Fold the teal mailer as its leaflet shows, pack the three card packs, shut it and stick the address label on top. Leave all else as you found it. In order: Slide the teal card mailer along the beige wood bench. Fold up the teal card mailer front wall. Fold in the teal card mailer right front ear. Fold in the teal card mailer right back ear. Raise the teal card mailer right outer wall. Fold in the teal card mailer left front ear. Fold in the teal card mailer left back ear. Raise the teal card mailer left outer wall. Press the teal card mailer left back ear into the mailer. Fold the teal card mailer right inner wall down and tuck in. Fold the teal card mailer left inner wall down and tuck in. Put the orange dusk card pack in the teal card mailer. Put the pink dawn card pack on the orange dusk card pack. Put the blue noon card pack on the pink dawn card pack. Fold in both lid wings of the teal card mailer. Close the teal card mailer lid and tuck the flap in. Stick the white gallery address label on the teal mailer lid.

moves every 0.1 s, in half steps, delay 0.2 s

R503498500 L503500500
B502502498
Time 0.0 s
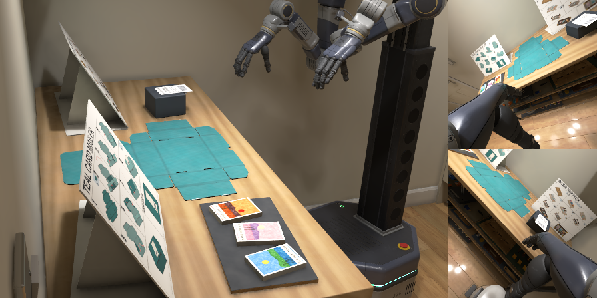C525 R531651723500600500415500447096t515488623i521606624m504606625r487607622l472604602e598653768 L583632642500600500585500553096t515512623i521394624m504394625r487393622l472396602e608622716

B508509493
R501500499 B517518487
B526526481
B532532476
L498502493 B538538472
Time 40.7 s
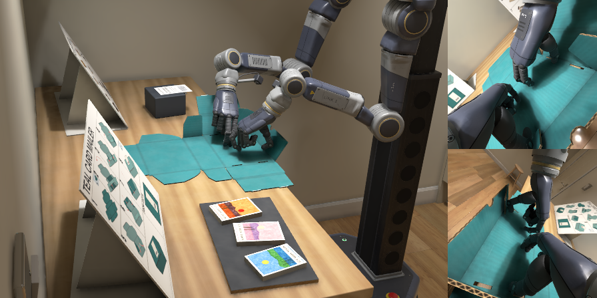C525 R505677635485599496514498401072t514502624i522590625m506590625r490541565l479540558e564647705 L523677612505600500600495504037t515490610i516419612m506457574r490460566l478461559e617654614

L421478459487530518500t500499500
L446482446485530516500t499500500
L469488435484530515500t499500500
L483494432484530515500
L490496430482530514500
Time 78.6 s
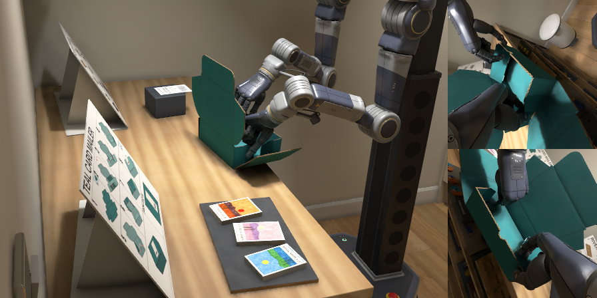C525 R520665647475596512432491427030t515524624i524569625m506570624r490540565l479539558e589654716 L521672596457585470538487408000t515457624i516445626m506455563r490457556l478459551e613653611

Rt500496501i500505501m501504501l500500501
Rt500489501i500512501m501511501r500500501
Rt500485500i500515500m500515500
Rt500487499m500513500
Rt500493499m500509499
Ri500502500m500505500
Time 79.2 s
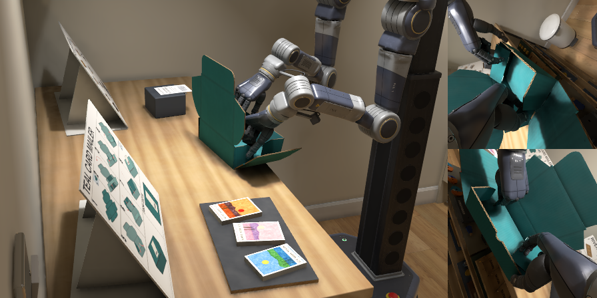C525 R520665647475596512432492427055t515512625i524582626m506582625r490540566l479539559e589654716 L521672596457585470538487408000t515457623i516445626m506455563r490457556l478459551e613653611

Rm500501500
R499500501501498499500
R495502503505490494500m500498501
R492502506511482491500t500501500
R491500508515478489500
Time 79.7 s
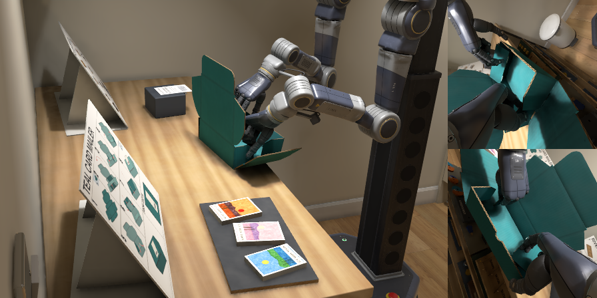C525 R520665647476596512433493426064t515507624i524585625m507588625r490540566l479539559e589654716 L521672596457585470538487408000t515457624i516445626m506455563r490457556l478459551e613653611

R491500508515478489500m499499500
R492500509512478489500
R492498509515480489500m499499500
R491496508522482487500
R489494506525480487500m499497501
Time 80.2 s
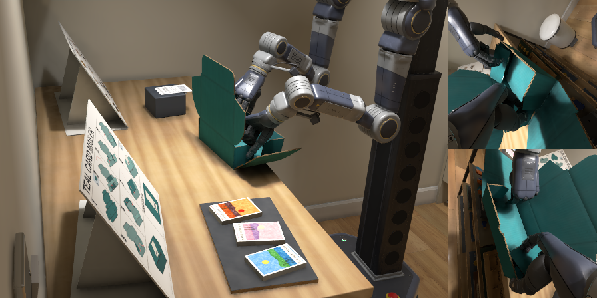C525 R518664649481596520451508413063t516508624i524586625m506587625r490540566l479539559e582653712 L521672596457585470538487408000t515457623i516445626m506455563r490457556l478459551e613653611

R486496506522474490500t498501500
R486498506514470494500m499495501
R485502508507468498500m499496500
R483504507502468504500
R485504505499472504500m499497500
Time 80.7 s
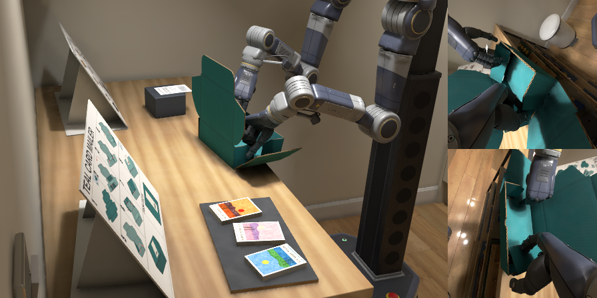C525 R516662650482593531475526407062t515508624i524586625m506586626r490540566l479539559e571650706 L521672596457585470538487408000t515457623i516445626m506455563r490457556l478459551e613653611

R486504504499478504500
R487506502499482504500m499499500
R490506502500486503500
R493504502500492500500m500501500
R496504502500498500500m500502501
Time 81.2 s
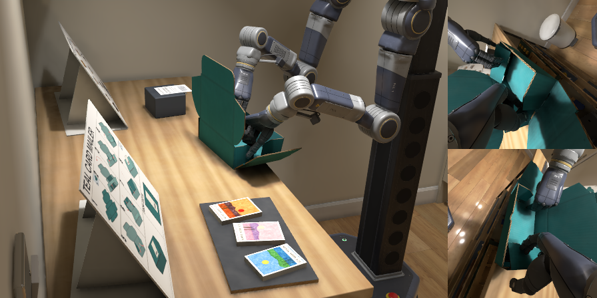C525 R512663650471593524497524403061t515508624i524586625m506583625r490540566l479539559e569649707 L521672596457585470538487408000t515457623i516445626m506455563r490457556l478459551e613653611

hold
Rm500502501
R499504501501500501500t500506500i500495500m500495500
R494508500501492501500
R490510499501484501500i500495500
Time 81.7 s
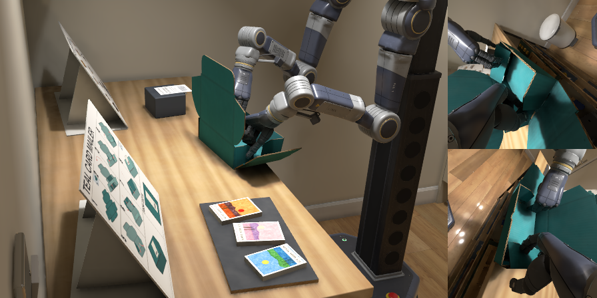C525 R511663650470593523499524403061t515508624i524585626m506584625r490540566l479539559e569649707 L521672596457585470538487408000t515457623i516445626m506455563r490457556l478459551e613653611

R489512501500482503500t500504500i500495500m500495500
R487514502502482504500t500504500i500495500m500496500
R487516502503482505500t500504500i500495500m500496500
R487518502503484505500t500504500i499495500m500496500
R486520504503484505500t500504500i499495500m500496500
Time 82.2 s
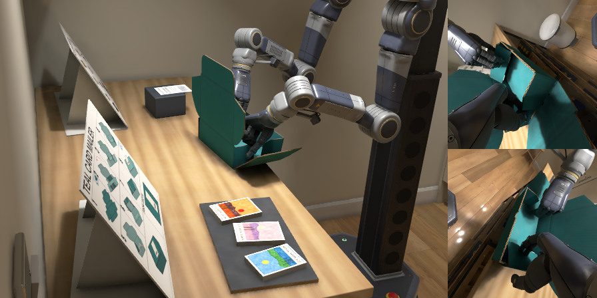C525 R510664649465592517515524404047t515516624i524579625m506577625r490540566l479539559e568649708 L521672596457585470538487408000t515457623i516445626m506455563r490457556l478459551e613653611

R486524504505482507500t500504500i499495500m500496500
R485528502506476511500t500504500m500496500
R483532504506474511500t500504500m500496500
R488530505507486507500t500499500i501497501m500496501
R488528508i501497501m500496501
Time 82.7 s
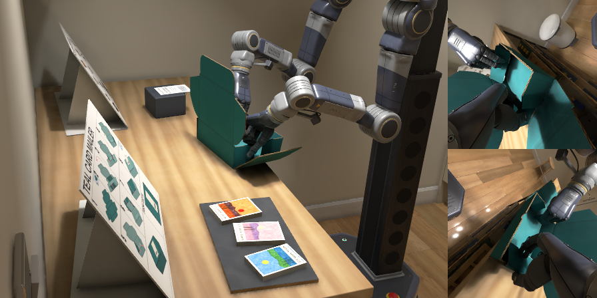C525 R508665647456589509533525409038t515519625i523575624m506571625r490540566l479539559e567649708 L521672596457585470538487408000t515457623i516445626m506455563r490457556l478459551e613653611

Rm500495500
R486528509507502501500m500494500
Ri501498501
R487524512i501504501m500510499
R489512512513502504500i501505501m500512499
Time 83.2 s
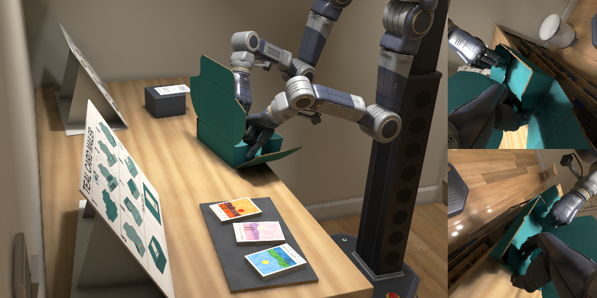C525 R508665646454589506537526411038t516516625i523571624m506566626r490540566l479539559e567649709 L521672596457585470538487408000t515457623i516445626m506455563r490457556l478459551e613653611

R492500509522502506500t499504499i501505501
R495492503525502509500i502503501m500503500
R499488499523502510500t500501500i501500501m500499500
R504490493520502507500t500499501i501497501
R506496487516500506500i500495500
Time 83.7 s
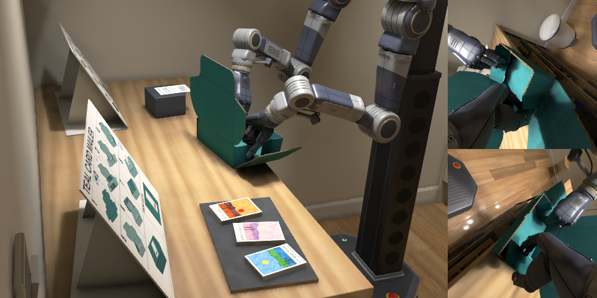C525 R507663647451585518536538415044t515519624i524580626m506577625r490540566l479539559e564648707 L521672596457585470538487408000t516457623i516445625m506455563r490457556l478459551e613653611

R506506487i500495500
R507514490
R505518494i500498500
R504520496496500499500t501503499
R503522497494500497500t502506499
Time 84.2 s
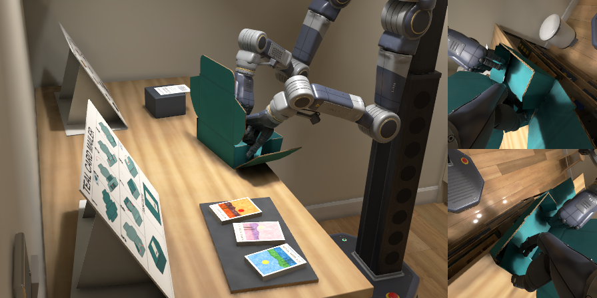C525 R509663645447581525534547418045t514515625i524574626m506576625r490540566l479539559e562646704 L521672596457585470538487408000t516457624i516445625m506455563r490457556l478459551e613653611

R500522500496500496500t503509499i499496499m500498500
Rt503514499i499495499m500497499r500500498l500500499
Rt503517499m500497499l500500498
Rt504518499i500495499m500497499r500500497l500500497
Rt504519499
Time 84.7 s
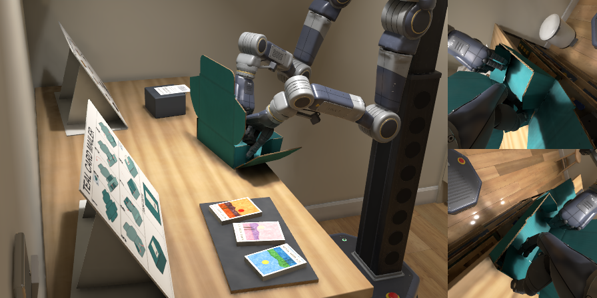C525 R509665644448582523534544417049t512508624i523571625m506574624r490540565l479539559e563647705 L521672596457585470538486408000t515457624i516445625m506455563r490457556l478459551e613653611

R500510500499500499500t504521498i500494499m500498500r500501498l500501498
R497504506493504496500t504522498m500498500
R496498510486506495500
R496494513481508494500t504521498i499493499m500498500r500501498l500500499
R498494514481510494500t504521497i499492498m500497499l500500498
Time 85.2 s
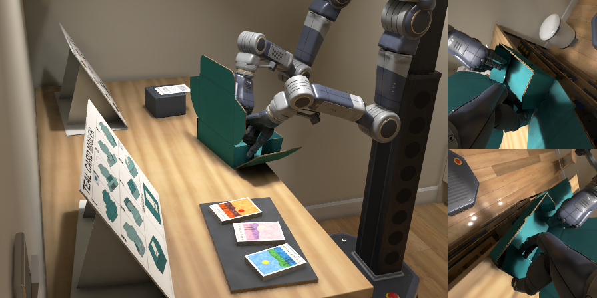C525 R509665645450584520533540415043t512512624i524570625m506570624r490541562l478540556e564647705 L521672596457585470538487408000t515457624i516445625m506455563r490457556l478459551e613653611

R502498510483518498500t504519497i499492499m500496499r500500497
R506504505483526504500t504512498i500494499m500498500r499500497l501501498
R509506502486528506500t505506500i500497500m500501501l501501498
R509506502486530506500t505503500i500499500m500503501r500501498l500501498
R509506502486530506500t505501500i500500501m500503501r500501500
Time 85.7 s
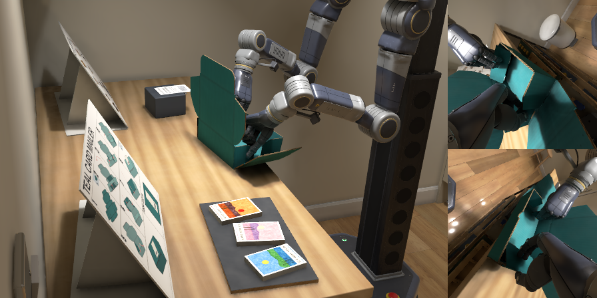C525 R508663647452587514518525405027t510524623i523565624m506566623r490541558l479541553e570650709 L521672596457585470538487408000t516457624i516445625m506455563r490457556l478459551e613653611

R507506504486530509500t505500501i500501501m500503501r500500501l500499501
R507506504485532511500t505500501r500499503l501499503
R504506504484532509500t504500500i501502500r500499503l501499503
R503506503485532508500m500501500r500499503l501499503
R503504503488532508500t503501500r500500503
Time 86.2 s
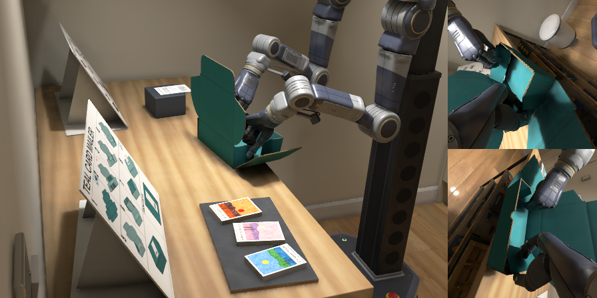C525 R510663648450585516488511401033t512520625i523565625m506571625r490541559l479540554e581653713 L521672596457585470538487408000t515457624i516445625m506455563r490457556l478459551e613653611

R502502504488532508500t503501500l500499502
R500502503486532506500t503501500i499500500r500500502l500500502
R500502503485532505500i499500500
R502500504483532504500t504501500r500499502
R502500507483532504500l500500501
